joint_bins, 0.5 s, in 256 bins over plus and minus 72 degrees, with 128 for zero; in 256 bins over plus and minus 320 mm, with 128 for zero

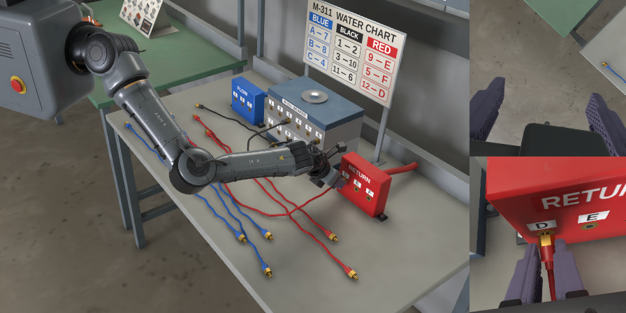R joints -26 45 38 77 -37 -21 -125, 367 -762 852, 60 -33 -72, -49 -87 -1, 18. L joints 143 -3 132 71 78 61 -144, 533 397 1315, 0 0 -100, 0 -100 0, 94. Torso joints 464. Base. Camera -763 -976 1771, 72 36 -59, 44 -90 -1

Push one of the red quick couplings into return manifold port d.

132 130 125 124 129 130 127 0 128 128 129 127 128 128 129 255 128 128 128 128
